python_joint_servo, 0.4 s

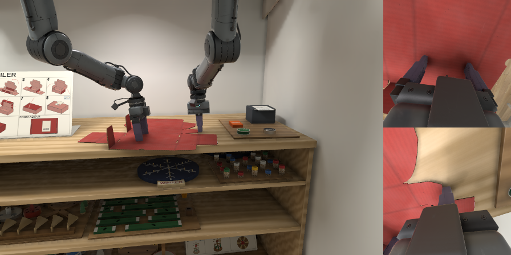R joints 13 3 -11 61 -4 -75 21, 480 -217 17, -1 -8 -100, -11 -99 8, 0. L joints 13 4 -34 65 -42 -64 -23, 395 29 16, -1 -13 -99, -99 10 0, 94. Torso joints 757. Base. Camera -718 -128 324, 97 -4 -24, -4 -100 0
right.servo_j([0.235, 0.047, -0.200, 1.063, -0.073, -1.307, 0.363])
right.gripper.move(0.000)
left.servo_j([0.234, 0.065, -0.587, 1.127, -0.740, -1.123, -0.405])
left.gripper.move(0.094)
torso.move(0.757)
base.move(0.000, 0.000, 0.000)

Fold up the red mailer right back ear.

right.servo_j([0.176, -0.050, -0.024, 1.253, -0.171, -1.423, 0.308])
left.servo_j([0.238, 0.070, -0.600, 1.100, -0.719, -1.086, -0.421])
torso.move(0.756)
